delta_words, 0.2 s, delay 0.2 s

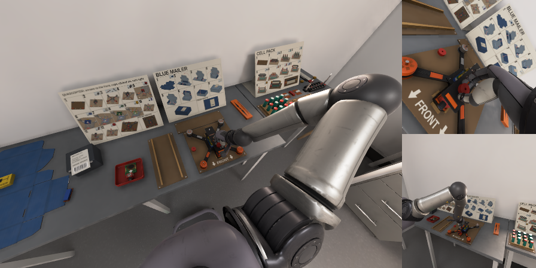R 89 590 348, -1 100 0, -55 0 84, 18, tips 11 22 105, 20 52 105, 5 52 104, -9 37 47. Base. Head -22 55. Camera 664, 0 82 57, 100 0 0

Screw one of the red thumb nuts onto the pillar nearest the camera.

R right 2 near 1 cw 65 tipright 1 close 15t506516496i498494499m501496499r500500500 B500500500
